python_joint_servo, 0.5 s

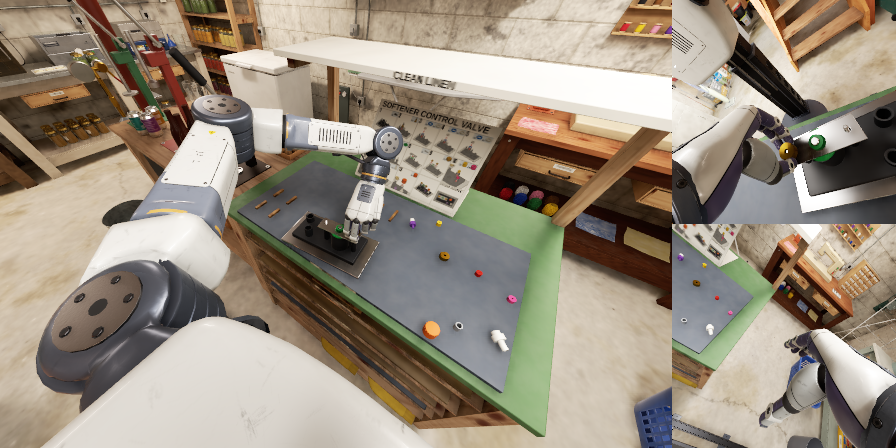R joints 72 111 -23 140 -68 86 -142, 291 -346 1195, 0 0 -100, 100 0 0, 96, tips 15 -12 123, 21 106 124, 4 106 125, -13 107 122, -28 104 102. L joints 97 46 -106 92 126 -99 -122, 451 239 962, -1 0 -100, 97 25 -1, 18, tips 15 -28 124, 24 -62 125, 5 -61 125, -10 -43 56, -22 -41 51. Torso joints 692. Base. Head 37 47. Camera 115 48 1403, 54 41 -73, 60 -80 0
right.servo_j([1.257, 1.937, -0.398, 2.435, -1.194, 1.499, -2.470])
right.gripper.move(0.096)
right.move_thumb(0.015, -0.012, 0.123)
right.move_index(0.021, 0.106, 0.124)
right.move_middle(0.004, 0.106, 0.125)
right.move_ring(-0.013, 0.107, 0.122)
right.move_little(-0.028, 0.104, 0.102)
left.servo_j([1.697, 0.804, -1.858, 1.601, 2.208, -1.725, -2.129])
left.gripper.move(0.018)
left.move_thumb(0.015, -0.028, 0.124)
left.move_index(0.024, -0.062, 0.125)
left.move_middle(0.005, -0.061, 0.125)
left.move_ring(-0.010, -0.043, 0.056)
left.move_little(-0.022, -0.041, 0.051)
torso.move(0.692)
base.move(0.000, 0.000, 0.000)
head.move(0.646, 0.820)

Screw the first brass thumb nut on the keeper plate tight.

right.servo_j([1.258, 1.937, -0.398, 2.434, -1.193, 1.499, -2.471])
left.servo_j([1.735, 1.088, -1.887, 1.792, 2.257, -1.210, -1.384])
left.gripper.move(0.028)
left.move_thumb(0.015, -0.023, 0.124)
left.move_index(0.024, -0.067, 0.125)
left.move_middle(0.005, -0.067, 0.125)
left.move_ring(-0.010, -0.043, 0.055)
left.move_little(-0.021, -0.041, 0.051)
head.move(0.645, 0.820)
